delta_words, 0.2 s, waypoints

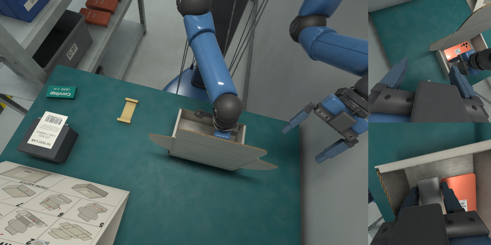R 204 659 217, 20 98 -5, -26 0 -97, 52. L 347 434 137, -41 82 -40, -70 0 71, 94. Base. Camera 687, 9 92 38, 100 -10 0

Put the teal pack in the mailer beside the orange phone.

R left 2 up 28 near 4 L right 0 B500500500
